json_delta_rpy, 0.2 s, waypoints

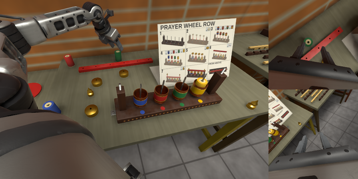R 414 -339 1018, 70 10 -71, 15 -99 0, 43. L 523 504 867, 50 0 -86, 1 -100 1, 55. Base. Head 38 47. Camera 103 50 1170, 54 43 -73, 62 -78 0

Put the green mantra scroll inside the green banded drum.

{"right": {"position": {"x": -0.2, "y": -0.3, "z": -0.3}}, "left": {"position": {"x": 14.3, "y": 16.6, "z": -5.1}, "rotation": {"roll": 0.4, "pitch": 0.2, "yaw": 0.1}}}
